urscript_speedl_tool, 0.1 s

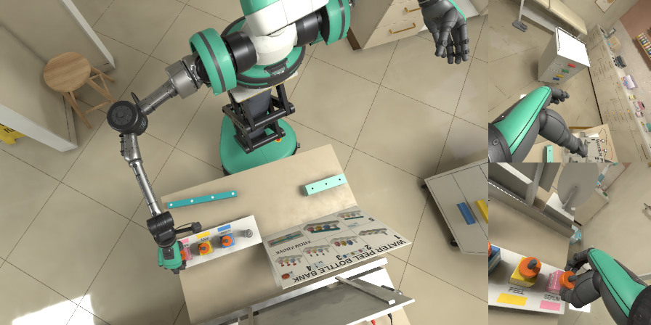R -223 989 -64, 0 100 1, 7 1 -100, 34, tips 15 22 124, 24 71 125, 6 72 125, -10 40 61, -21 40 55. L 521 565 441, 4 34 -94, -88 -44 -19, 96, tips 15 12 123, 21 -106 124, 4 -106 125, -13 -107 122, -28 -104 102. Base. Camera 1110, 0 96 27, 100 0 0

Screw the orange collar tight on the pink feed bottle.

speedl(in_tool([-0.006, 0.002, -0.002, 0.02, 0.03, -1.47]), a=5) # right
rq_move(133) # right
set_thumb([0.000, 0.000, 0.000]) # right
set_index([0.000, 0.000, 0.000]) # right
set_middle([0.000, 0.000, 0.000]) # right
set_ring([0.000, 0.000, 0.000]) # right
set_little([0.000, 0.000, 0.000]) # right
speedl(in_tool([0.000, 0.000, 0.000, 0.00, 0.00, 0.00]), a=5) # left
rq_move(0) # left
set_thumb([0.000, 0.000, 0.000]) # left
set_index([0.000, 0.000, 0.000]) # left
set_middle([0.000, 0.000, 0.000]) # left
set_ring([0.000, 0.000, 0.000]) # left
set_little([0.000, 0.000, 0.000]) # left
set_base([0.000, 0.000, 0.00])
